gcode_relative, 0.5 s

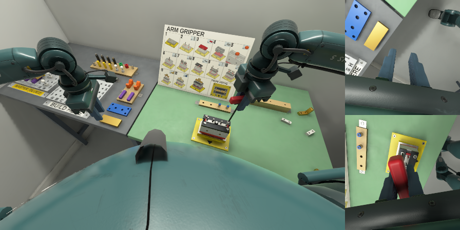R 367 -262 206, 0 -1 -100, -100 -3 0, 17. L 399 210 181, 0 0 -100, -100 -1 0, 24. Base. Head -6 55. Camera 101 -8 559, 57 -6 -82, -11 -99 0

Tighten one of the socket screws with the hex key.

T1 G91 G1 X0.1 Y0.7 Z2.9 A0.2 B0.0 C60.7 S0.0
